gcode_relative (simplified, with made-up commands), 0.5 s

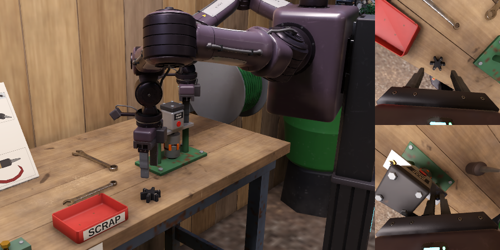R 433 -26 132, 0 0 -100, 50 -87 0, 12. L 381 285 94, 0 0 -100, 24 -97 0, 68. Base. Camera -168 1164 578, 42 -84 -33, -89 -45 1

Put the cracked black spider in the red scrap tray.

T1 G91 G1 X0.3 Y-0.6 Z-0.2 A0.0 B0.2 C-62.3 S0.0
